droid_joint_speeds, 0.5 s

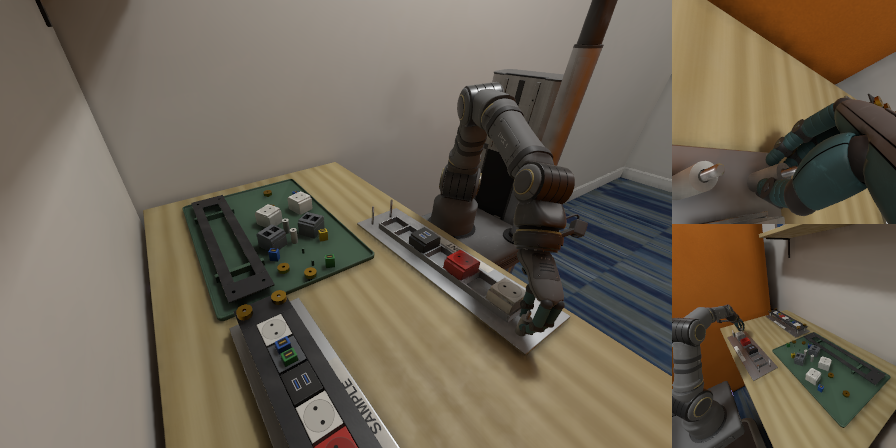R joints -35 16 22 91 -20 38 14, 369 415 40, 7 -4 -100, 63 78 1, 12, tips 13 26 104, 18 50 105, 3 52 106. Torso joints 356. Base. Camera 790 554 453, -40 -73 -55, -87 50 -3

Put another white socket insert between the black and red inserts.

[0.02, -0.11, -0.03, -0.14, 0.03, 0.26, 0.07, 0.67, 0.000, -0.014, 0.000, 0.000, 0.018, 0.000, 0.000, 0.020, -0.002, 0.000, 0.000, 0.000, 0.000]
